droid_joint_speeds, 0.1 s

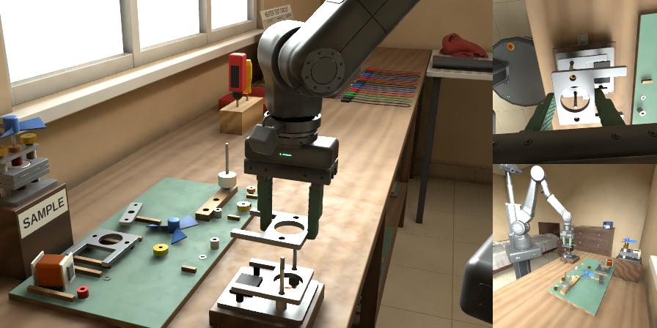R joints -53 33 104 0 44 -56, 352 283 142, 0 0 -100, 95 33 0, 53. Torso joints 491. Base. Camera -18 809 466, 61 -72 -35, -76 -65 0

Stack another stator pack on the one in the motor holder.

[-0.03, 0.02, 0.00, -0.03, 0.00, 0.01, 0.60, 0.000, 0.000, 0.000, 0.00]
